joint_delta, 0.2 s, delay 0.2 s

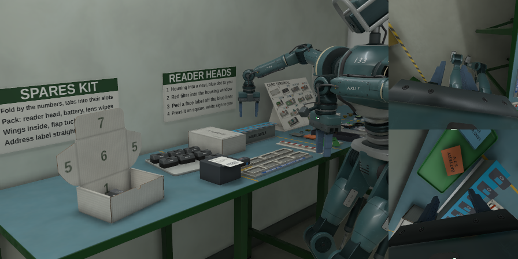R joints 37 102 -64 73 -71 67 -111, 262 -693 928, 1 0 -100, -99 17 -1, 70. L joints 88 63 -90 131 88 -89 69, 339 222 982, 1 0 -100, 0 -100 0, 36. Torso joints 425. Base. Camera 997 1373 1346, -20 -95 -22, -98 21 -2

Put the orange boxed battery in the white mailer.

R500499501499498501501500 L500500500499500500499500 B481492493
